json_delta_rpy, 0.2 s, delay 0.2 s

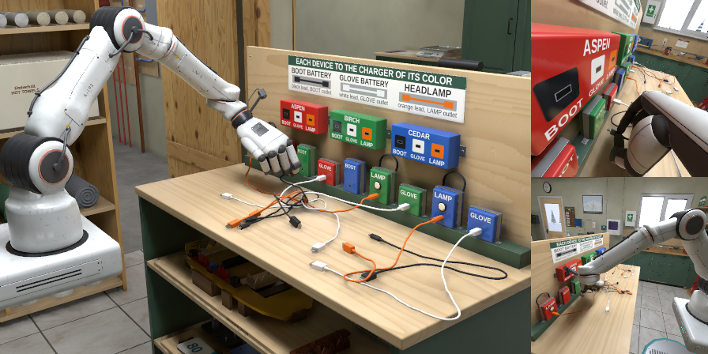R 756 43 45, 39 -3 -92, -1 -100 3, 0, tips 25 54 154, 26 79 156, 9 65 88, -15 61 79, -32 60 71. Base. Camera -276 -1300 570, 55 78 -30, 81 -58 -2

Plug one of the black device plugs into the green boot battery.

{"arm": {"position": {"x": 8.2, "y": 0.2, "z": -0.4}, "middle": {"middle_x": 0.0, "middle_y": 0.0, "middle_z": 1.3}}}
